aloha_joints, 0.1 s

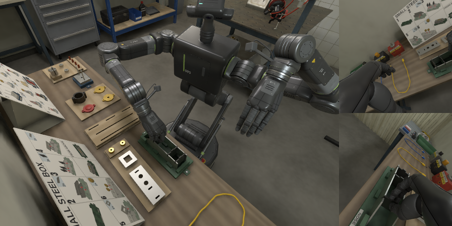R joints 101 22 -90 92 103 -53 -15, 479 68 921, 0 5 -100, 13 99 4, 0, tips 15 39 124, 24 54 125, 7 54 125, -10 43 56, -22 42 51. L joints 152 75 -95 115 100 -99 41, 372 340 1158, 0 0 -100, -100 0 0, 96, tips 15 12 123, 21 -106 124, 4 -106 125, -13 -107 122, -28 -104 102. Torso joints 210. Base. Camera 837 361 1598, -55 -37 -75, -60 80 4
[2.654, 1.305, -1.652, 2.009, 1.740, -1.735, 0.715, 1.00, 0.015, 0.012, 0.123, 0.021, -0.106, 0.124, 0.004, -0.106, 0.125, -0.013, -0.107, 0.122, -0.028, -0.104, 0.102, 1.756, 0.378, -1.563, 1.602, 1.803, -0.927, -0.268, 0.00, 0.015, 0.039, 0.124, 0.024, 0.054, 0.125, 0.007, 0.054, 0.125, -0.010, 0.043, 0.056, -0.022, 0.042, 0.051, 0.210, 0.000, 0.000, 0.000]

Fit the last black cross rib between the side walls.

[2.654, 1.305, -1.652, 2.009, 1.740, -1.735, 0.714, 1.00, 0.015, 0.012, 0.123, 0.021, -0.106, 0.124, 0.004, -0.106, 0.125, -0.013, -0.107, 0.122, -0.028, -0.104, 0.102, 1.745, 0.379, -1.566, 1.602, 1.794, -0.920, -0.272, 0.00, 0.016, 0.050, 0.120, 0.022, 0.049, 0.124, 0.006, 0.048, 0.123, -0.010, 0.043, 0.056, -0.021, 0.042, 0.051, 0.210, 0.000, 0.000, 0.000]
